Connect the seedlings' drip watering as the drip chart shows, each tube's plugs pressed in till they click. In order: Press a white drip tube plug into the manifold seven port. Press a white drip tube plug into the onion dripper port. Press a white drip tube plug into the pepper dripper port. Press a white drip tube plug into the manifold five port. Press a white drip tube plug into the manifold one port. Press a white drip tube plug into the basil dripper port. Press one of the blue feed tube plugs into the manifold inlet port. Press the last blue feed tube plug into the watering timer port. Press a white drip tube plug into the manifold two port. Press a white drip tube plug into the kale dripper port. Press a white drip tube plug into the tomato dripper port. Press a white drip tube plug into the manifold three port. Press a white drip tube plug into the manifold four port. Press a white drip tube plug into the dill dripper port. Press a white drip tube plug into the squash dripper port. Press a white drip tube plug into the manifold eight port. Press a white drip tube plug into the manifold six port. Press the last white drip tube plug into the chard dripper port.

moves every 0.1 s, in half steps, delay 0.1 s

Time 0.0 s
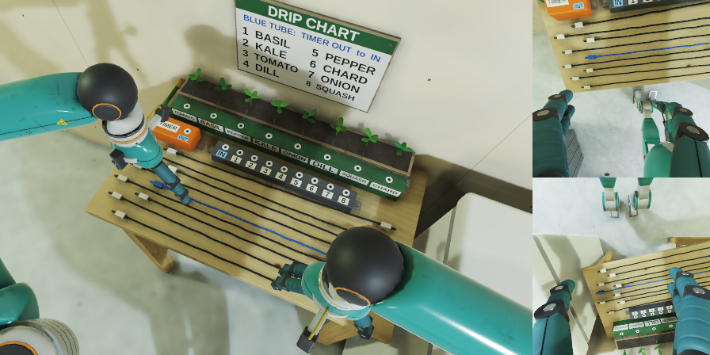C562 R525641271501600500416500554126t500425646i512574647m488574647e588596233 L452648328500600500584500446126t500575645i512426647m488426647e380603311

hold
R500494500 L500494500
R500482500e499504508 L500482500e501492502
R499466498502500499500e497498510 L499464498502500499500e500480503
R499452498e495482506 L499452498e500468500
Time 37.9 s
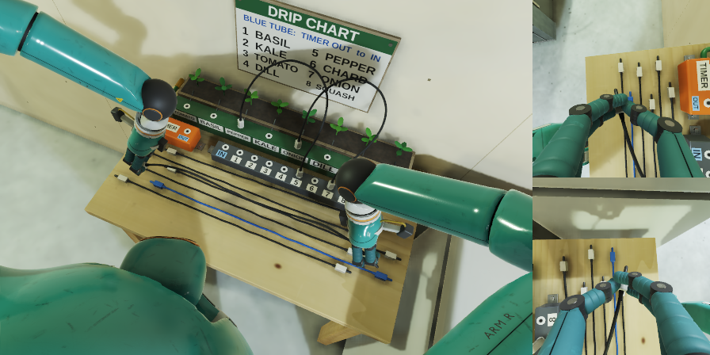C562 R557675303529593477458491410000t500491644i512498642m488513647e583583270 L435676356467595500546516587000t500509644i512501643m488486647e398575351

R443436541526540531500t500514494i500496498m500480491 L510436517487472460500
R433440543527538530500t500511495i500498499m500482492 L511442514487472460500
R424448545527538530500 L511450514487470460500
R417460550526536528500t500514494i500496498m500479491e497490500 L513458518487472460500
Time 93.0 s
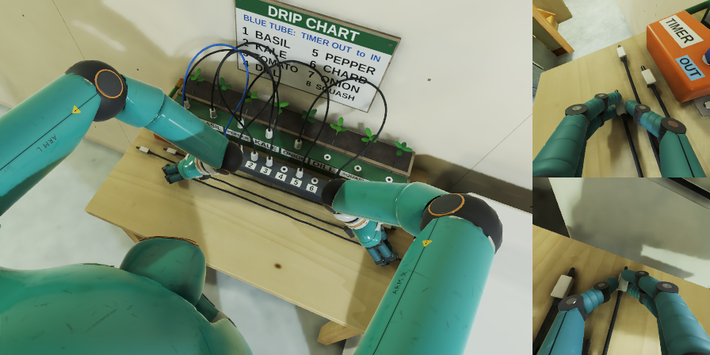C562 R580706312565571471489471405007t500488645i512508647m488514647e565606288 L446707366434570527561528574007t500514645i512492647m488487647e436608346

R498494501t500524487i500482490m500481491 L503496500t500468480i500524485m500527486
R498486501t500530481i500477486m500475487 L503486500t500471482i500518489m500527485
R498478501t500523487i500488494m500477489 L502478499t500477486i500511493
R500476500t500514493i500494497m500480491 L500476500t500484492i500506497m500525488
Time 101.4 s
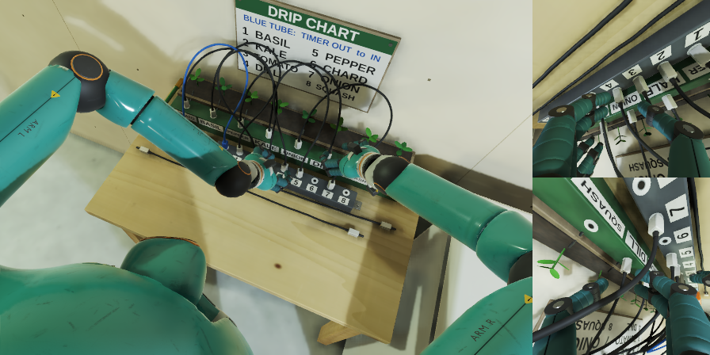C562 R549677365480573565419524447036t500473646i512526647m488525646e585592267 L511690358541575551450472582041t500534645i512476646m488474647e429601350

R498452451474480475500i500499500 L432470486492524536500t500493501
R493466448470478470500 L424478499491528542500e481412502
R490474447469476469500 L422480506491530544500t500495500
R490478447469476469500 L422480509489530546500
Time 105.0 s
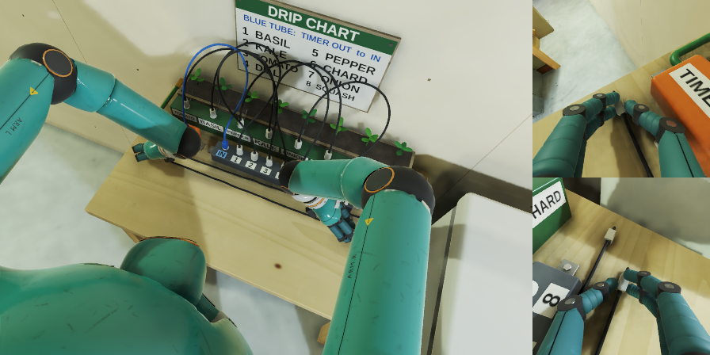C562 R559706327567571478498472404008t500487645i512510647m488514647e547607299 L426707382441571538573528562007t500513646i512491647m488487648e416606352

Rt500501500i500499500m500497499 Lt500488495i500509496m500512495
Rt500512494i500491495m500488495 Lt500476487i500516491m500521490
Rt500524487i500483491m500479491 Lt500467479i500523485m500527485
Rt500532480i500476486m500473486 Lt500470480i500519489m500528485
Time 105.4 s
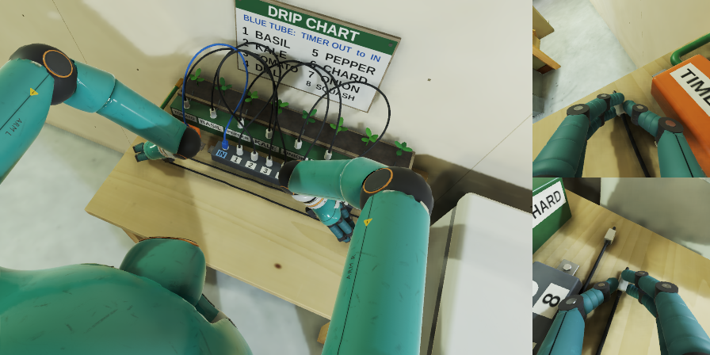C562 R559706327567571478498472404004t500489645i512507646m488513647e546608299 L426707382440571538573528562000t500509644i512500643m488487647e416606351

R498500501t500529481i500482490m500472485 L502500499t500474483m500530484
R497496500t500526484i500487493 L502496499t500476485m500531484
R497486500t500524485m500470484 L502486499
R500476500t500519490i500492496m500473487 L500476500t500481490i500508496m500528487
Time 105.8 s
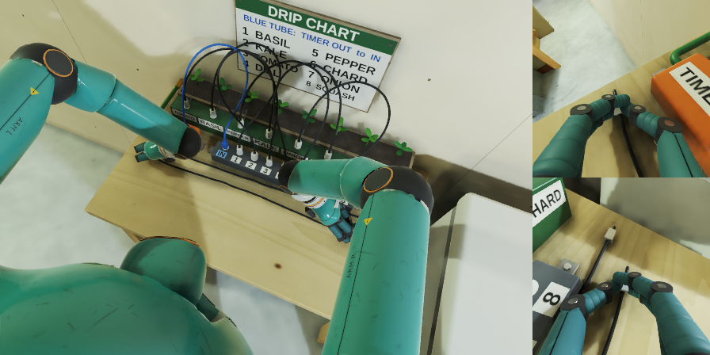C562 R558705327567571478498472404000t500493643i512497641m488514647e546608299 L426707382440571538573528562000t500507643i512503641m488486647e416606352

R500476500t500514493i500496498m500477489 L500476500t500486494i500504498m500524489
R500482500t500508497i500500501m500482492 L500482500t500492497i500500501m500519492
R500490500 L500490500
hold
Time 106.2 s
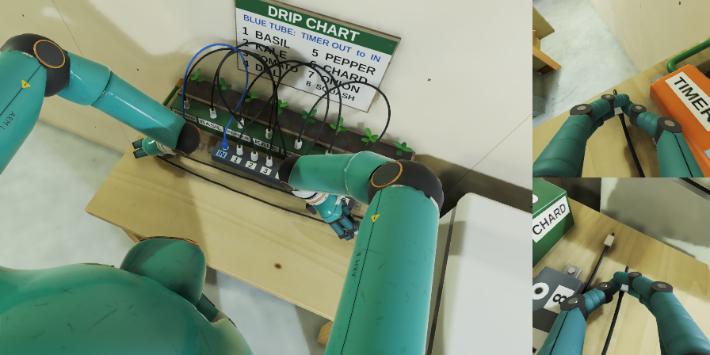C562 R558701327567571478498472404000t500492644i512498642m488514647e548604299 L426702382441571538573528562000t500509644i512502642m488486648e415602352

hold
hold
hold
R499488496502504503500 L499488496499494496500
R498474491506510511500 L500472490502488489500
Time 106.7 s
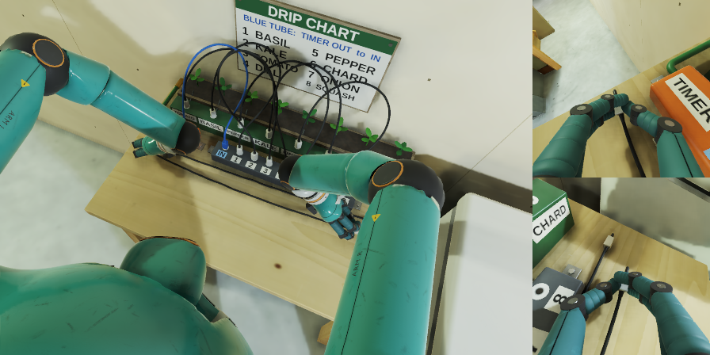C562 R558701327567571478498472404000t500491644i512498643m488514647e548603299 L426702382441571538573528562000t500509644i512502643m488486648e415602352

R498452484508516521500 L501448482502478479500
R496438475513522530500e569424463 L501432474501468472500
R495428474515526534500t500512494i500498498m500481492e577416449 L503420470502462466500t500488495i500503498m500520491
R492426473517526535500t500515493i500495497m500479491 L507420467502462463500t500485493i500505497m500522489
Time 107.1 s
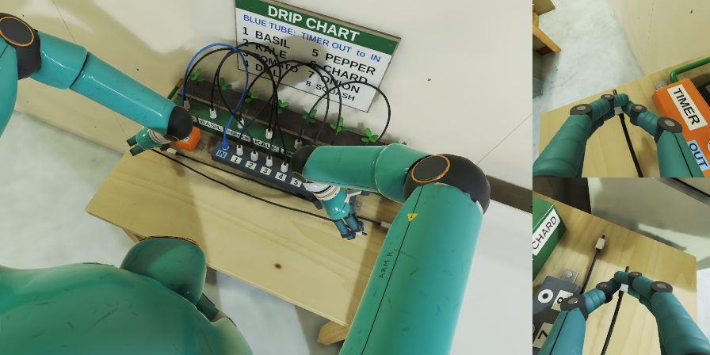C562 R557692323554581477491478403000t500491644i512498643m488514647e558592294 L426692378446579530566518573000t500509644i512502643m488486648e406592353

R492428473516526538500t500518491i500493496m500476489 L518424464502462463500t500482491i500507496m500525488
R496428478516528538500t500520489i500491495m500474487 L529426463501460464500t500480489i500509495m500527486
R497432480515528536500t500523486i500489493m500471485 L540432460499460463500t500477486i500511493m500530484
R496436481515528536500t500525484i500488492m500469483 L547436459501460462500t500475484i500512492m500532482e461460482
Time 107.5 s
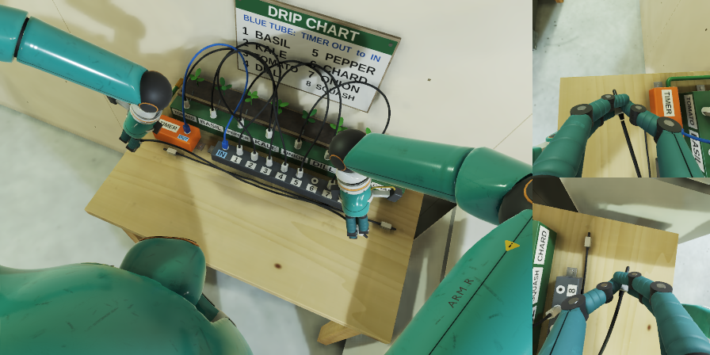C562 R555676318526595480477486404000t500492644i512497642m488514647e575578279 L430675370462591518545501589000t500508644i512503642m488486648e391580351

R494442482516526538500 L556442458502460463500
R495448484518526537500t500522487i500490494m500470484 L565448453501462464500t500477487i500510494m500531483
R496456485517528535500t500524485i500488493m500468482e536488418 L574456452501462464500t500483491i500506497m500528486
R494460489515526536500t500520489i500492495m500471485e529492423 L582460453502462463500t500488495i500502499m500524489
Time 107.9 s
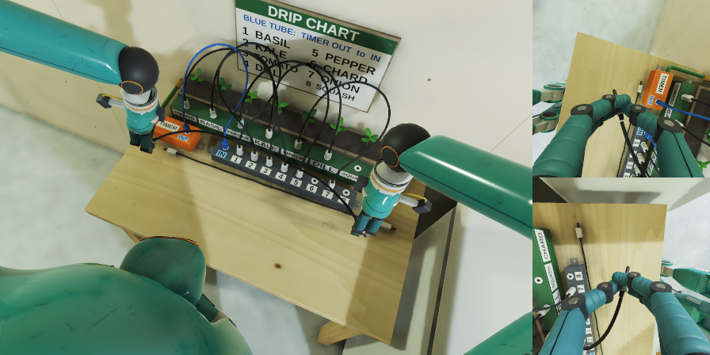C562 R553664314496600491462490408000t500493643i512496641m488514647e586572259 L442663360485598511516492598000t500507643i512504641m488486648e384573347

R497468500514522532500t500514493i500496498m500476488 L590470457502466466500t500492497i500499501m500520491
R504478512515520526500t500510496i500499500m500479491 L598480461503470470500
R511484532516516521500t500509496i500500501m500480491 L608492471506476475500e565502516
R518492544515512516500t500509496 L616504478508484477500i500501499e583506517
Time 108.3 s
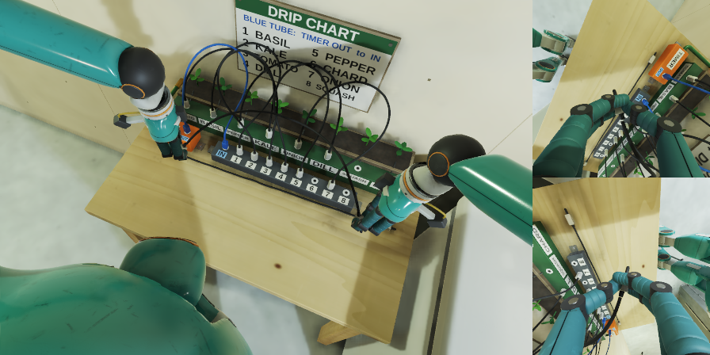C562 R552656314473596505449490415000t500492644i512497642m488514647e591572246 L462656351506599511488490599000t500509645i512502642m488486648e388571348

R520496553515508514500 L620510482507486480500t500490495
R520498553514508512500 L621510484508486481500t500486494i500504498m500522490
R519496556514508509500 L621508481508486481500t500483492i500506497m500525488
R518498554514508509500 L621510481508488481500t500480490i500508496m500527486
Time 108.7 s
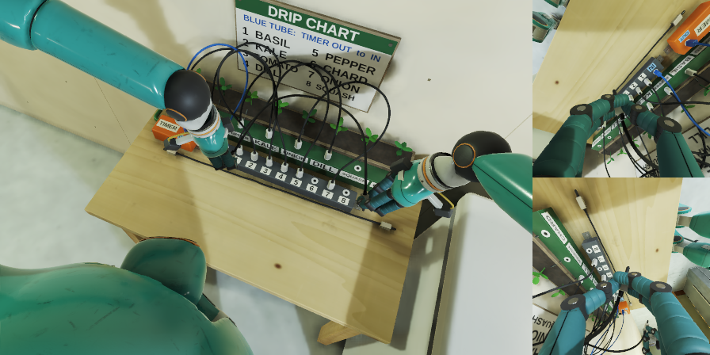C562 R557655327463591519443494418000t500491644i512498643m488514647e592577247 L491658345521596519473487595000t500509645i512503642m488486647e413576351

R518498554516510511500e498514514 L620510482508488481500t500478487i500510494m500530484e599524488
R519498556516510511500 L621510484510488480500t500476485i500511493m500532482e598524481
R521498554516508511500 L622510483510486480500t500474484i500512492m500533481e598526474
R520504553514508509500 L620514482508486481500
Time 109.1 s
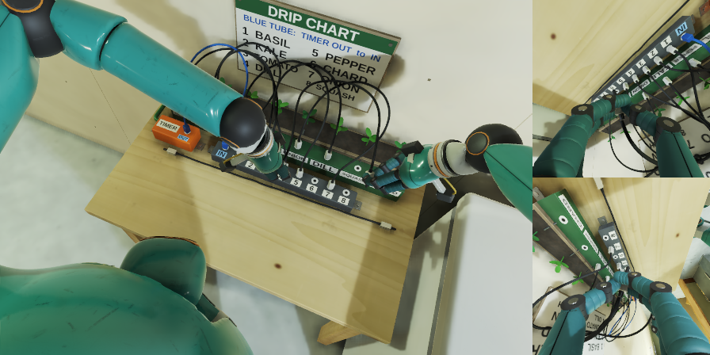C562 R560654337458586530439498421000t500491644i512498643m488514647e591579249 L514659342530592526464486592000t500508644i512504641m488486647e429579349

R520512553518508507500 L613522490511490482500t500475485m500534481
R520526553520506503500 L603538497517492482500
R519554551523504498500e501564514 L588562511522494483500
R517574550527502492500e498584511 L574580522526498485500
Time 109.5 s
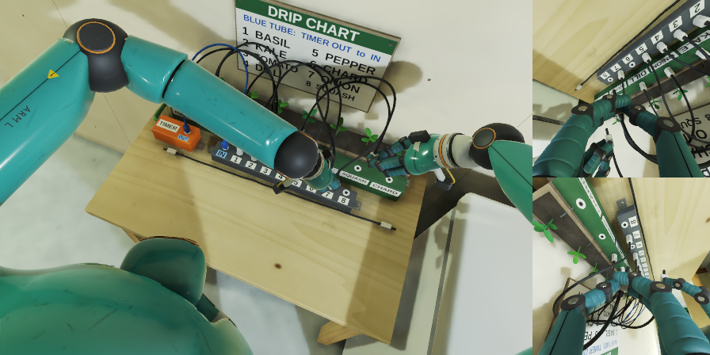C562 R565658351456578544435505425000t500491644i512498643m488514647e591590254 L541666339540584537453484587000t500507644i512505641m488486647e453592338

R517588542527500490500t500513494i500496498m500478490e495594506 L559592525528500487500
R515582536526500491500t500516492i500494496m500476488e491588502 L546586525527502490500
R508578521520500493500t500519490i500492495m500473487e490578500 L526578515520502493500
R504562509514500495500t500522488i500490494m500471485e491562494 L512564509514500495500
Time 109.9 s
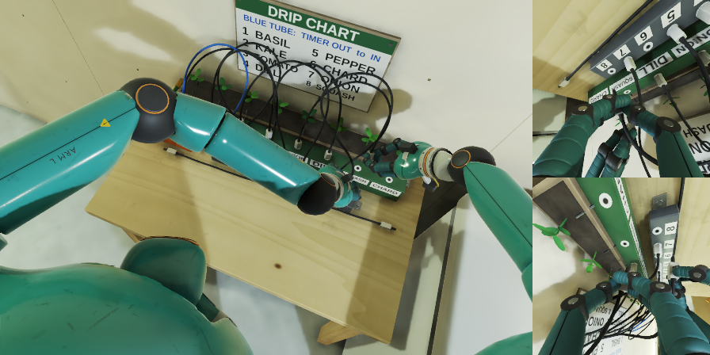C562 R568676360460572557435522427000t500491644i512497642m488514647e589609255 L553684343546572551451473583000t500507644i512505641m488486647e462608329

R501540504509502496500t500521488i500491495m500472485e492544493 L502542506509500496500
R499530498t500515492i500496498m500476488e494530495 L498530501t500480489i500508495m500531483
R500514500t500509496i500501500m500481491 L500514503503500500500t500485493i500504498m500527486
Lt500491496i500500501m500523489
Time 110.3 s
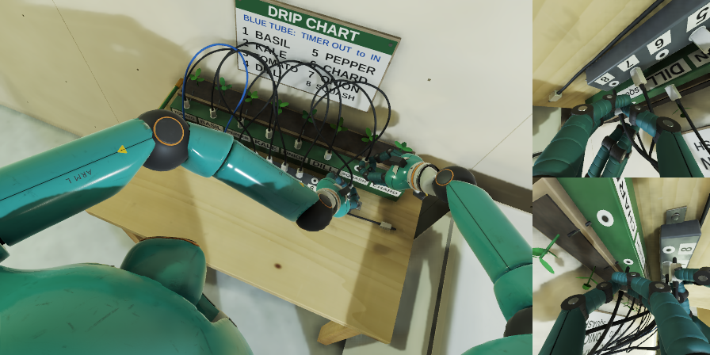C562 R569683360462569561435528429000t500492644i512496641m488514647e588616254 L554692344548568555450470581000t500508644i512504641m488486647e463613326

Lt500492497m500522490
Lt500491496
Lm500521490
hold
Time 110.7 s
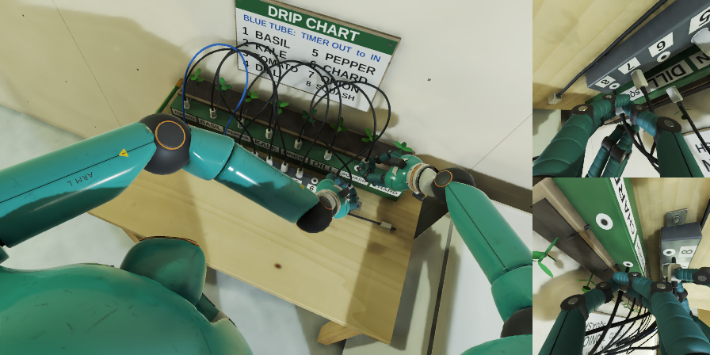C562 R569684360462569561435528429000t500491645i512497642m488513647e588616254 L554693344548568555450469581000t500510645i512503642m488487647e463614325

R498500501
R495502506502500499500 L502502506
R492504509503500498500 L504504509500500503500
R492506506503500498500 L505506506
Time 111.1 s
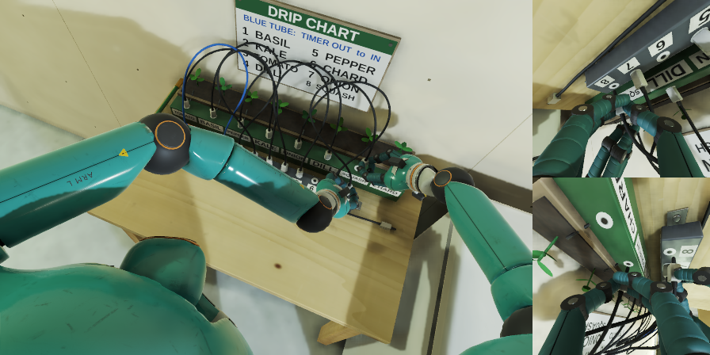C562 R568684361463569562435528429000t500491645i512497642m488513647e588616255 L555693345548568555450469581000t500510645i512504642m488487647e463614325

R495506504503500498500 L504506505500500503500
R498510501e496518498 L501510502
R498512501e495524496 L500512500
R500514500e494518499 L500514497
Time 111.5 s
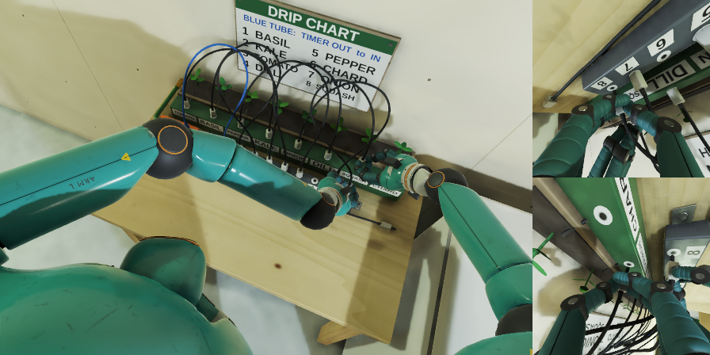C562 R567685362464569563436531430000t500491645i512497642m488513647e587618255 L555694346546569555451468581000t500510645i512504642m488487647e464615324

R500512500e497510502 L500514500
R502512499 L498512501
R502516499 L500514500t500487494i500502499m500521490
R500512500t500514494i500497499m500479490 L500512500t500479489i500504497m500519492
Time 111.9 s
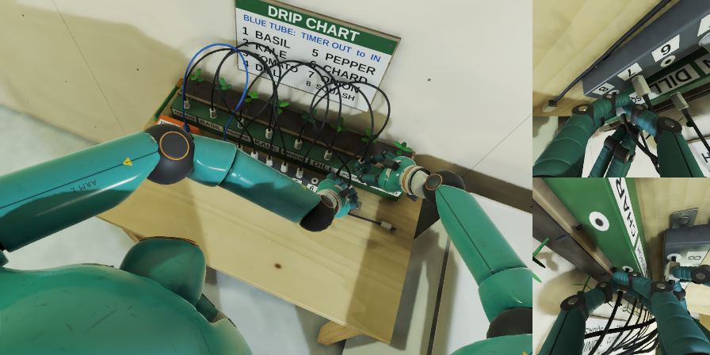C562 R567688362464568563436531430000t500490645i512497642m488513647e586621255 L555697346547569555451468581000t500511646i512504642m488488647e465617322

Rt500517491i500494497m500477489 Lt500476487i500506496m500521491
Rt500520489i500492496m500475487 Lt500474485i500508495m500524490
Rt500523487i500491495m500473486 Lt500472483i500510494m500527488
Rt500527484i500489493m500469483 Lt500470480i500512492m500530485
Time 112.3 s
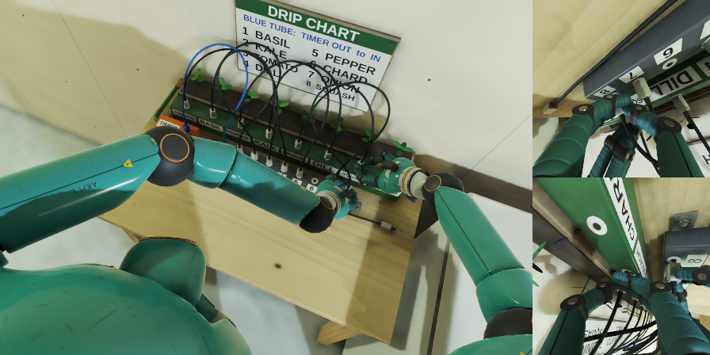C562 R567689362464568563436531430000t500491645i512496641m488513647e586622255 L555697346547569555451468581000t500509645i512505641m488487647e465618322

Ri500489493 Lt500472481
Lm500531484
R500504500 Lt500473482
hold
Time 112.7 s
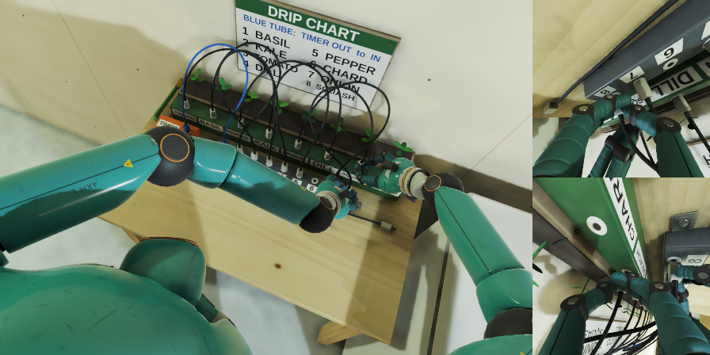C562 R567689362464568563436531430000t500491644i512495641m488513647e586622255 L555697346547569555451469581000t500507644i512505641m488486648e465618322

R500508500 L501508502
R498512501 L503512500
R498516501 L502516499
R500522500 L500522500
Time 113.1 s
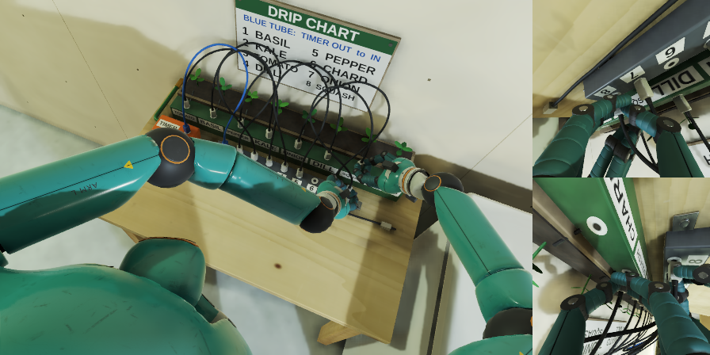C562 R567689362464568564436531430000t500491644i512495641m488513647e586622255 L556698346547569555451468581000t500507644i512505641m488486648e465618322

R500526500 L500526500
R499530498 L500530500
R500526500
R500522500 L500522500
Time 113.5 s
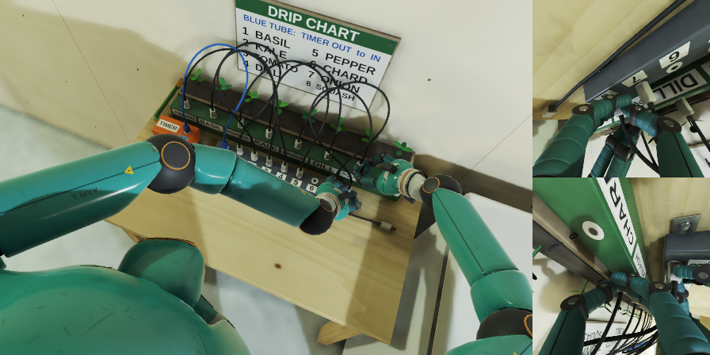C562 R567690362464568564436532430000t500492644i512495641m488513647e585624255 L556699346547568556450468581000t500507643i512505641m488486648e465620320

Rt500528481m500472486
hold
R500520500t500523486i500492495m500477490 Lt500477487i500509495m500525489
R500514500t500509496i500497498m500490497 L500514500t500491496i500503498m500510497
R500506500t500499500i500501500m500499500 L500506500t500501500i500499500m500499500
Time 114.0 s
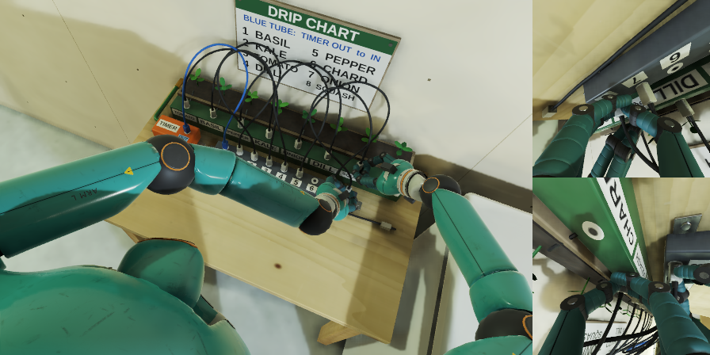C562 R567690362464567564436532430000t500492643i512495641m488513647e584624255 L556699346547568556450468581000t500507643i512506641m488487647e465620320

R500500500t500498500i500502500m500502500 L501502502t500502500i500498500m500498500
R500494500t500497500i500504500m500503499 L501494502t500502499i500497500m500497499
R501488502t500497500i500505501m500504500 L501488502t500503500i500495501m500496500
R500488500t500489501i500520504m500510499 L500488500t500513501i500480504m500490499
